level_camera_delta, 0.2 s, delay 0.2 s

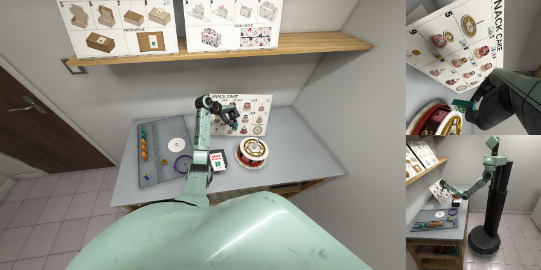R 194 607 557, 61 69 -39, 50 5 87, 1, tips 20 42 148, 22 72 150, 8 53 76, -14 51 68. Base. Head -43 52. Camera 1611, 0 79 62, 100 0 0

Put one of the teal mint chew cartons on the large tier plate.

R576488470500532499499t501509497i501490497m500500500r500500500 B500500500
